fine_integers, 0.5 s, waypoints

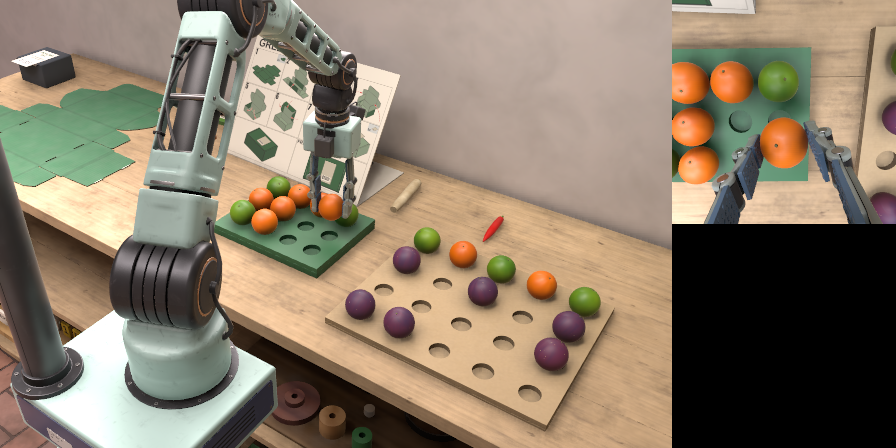R 551 116 105, 0 0 -100, 24 -97 0, 51. Base. Camera -401 -537 842, 69 46 -56, 56 -83 0
55128,11607,10549,-31152,-3731,15,5055,0,0,0

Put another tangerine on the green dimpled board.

55322,12437,9989,-31093,-3730,-20,4768,14,0,-3
